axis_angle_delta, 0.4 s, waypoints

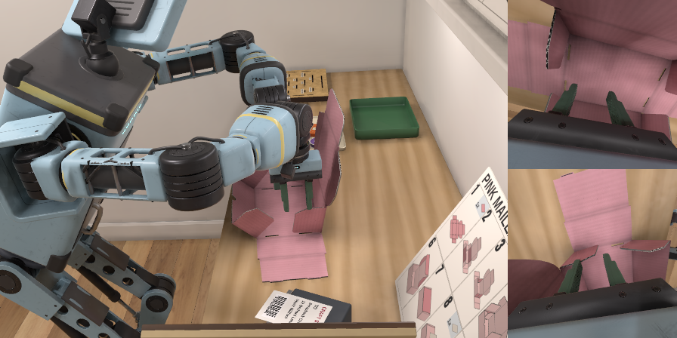R 547 -108 88, 2 0 -100, -100 -10 -2, 40. L 495 46 68, 1 0 -100, 9 -100 0, 54. Base. Camera 577 -1160 764, -10 87 -48, 99 7 -8

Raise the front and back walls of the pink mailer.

right position: 0.0 0.0 -0.5; rotation: -0.15 0.99 -0.07 0.5
left position: -5.7 3.2 4.9; rotation: -0.08 1.00 -0.01 0.5; gripper: 0.7
base: 0.0 0.0 0.0
